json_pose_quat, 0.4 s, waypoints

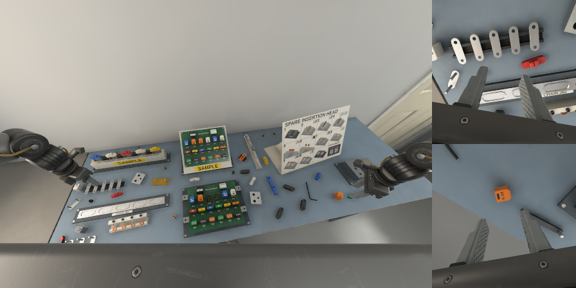R 354 -616 117, 0 0 -100, 84 -54 0, 45. L 391 569 117, 0 -1 -100, -24 -97 1, 45. Base. Head 0 52. Camera 125 0 740, 62 0 -79, 0 -100 0
{"right": {"position": [0.354, -0.616, 0.117], "rotation": [0.001, 0.876, 0.482, -0.001], "gripper": 0.045}, "left": {"position": [0.391, 0.569, 0.117], "rotation": [0.004, 0.993, -0.119, -0.001], "gripper": 0.045}, "base": [0.000, 0.000, 0.000], "head": [0.001, 0.906]}

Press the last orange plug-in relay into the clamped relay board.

{"left": {"position": [0.389, 0.705, 0.117], "rotation": [-0.002, 1.000, 0.029, 0.002]}}
